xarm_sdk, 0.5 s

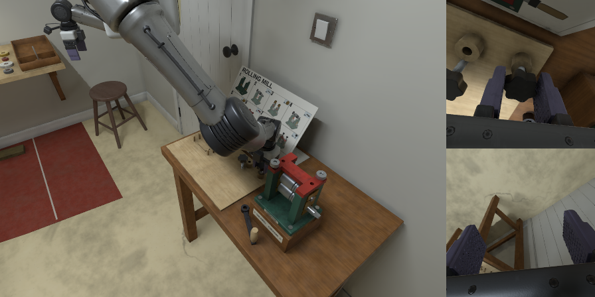R 392 -400 288, 0 0 -100, 0 -100 0, 94. L -339 164 61, 0 0 -100, -66 75 0, 36. Base. Camera -116 827 767, -9 -73 -67, -99 11 0
right.set_servo_cartesian([391.7, -399.8, 288.5, -180.0, 0.0, 0.0])
right.set_gripper_position(850)
left.set_servo_cartesian([-339.3, 164.5, 60.8, -179.8, -0.1, -138.7])
left.set_gripper_position(325)
base.move(0.0, 0.0, 0.0)

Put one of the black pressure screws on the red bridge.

right.set_servo_cartesian([391.7, -399.7, 288.5, -180.0, 0.0, 0.0])
left.set_servo_cartesian([-341.0, 168.2, 152.5, -179.9, -0.2, -130.1])
left.set_gripper_position(1)
base.move(0.1, 0.0, 0.0)
